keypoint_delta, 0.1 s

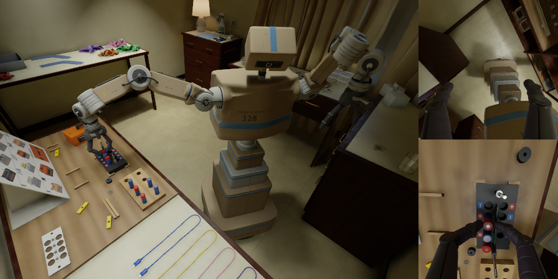R -491 675 714, 0 100 -1, 71 0 71, 17, tips 0 -17 146, 0 16 146. L 507 443 643, 0 100 0, -97 0 -25, 126, tips 0 75 146, 0 -74 147. Base. Camera 1556, 1 64 77, 100 -2 0

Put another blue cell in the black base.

R500500500496500495504500504t500497500i500503500 L500500500500500500500500500 B500500500
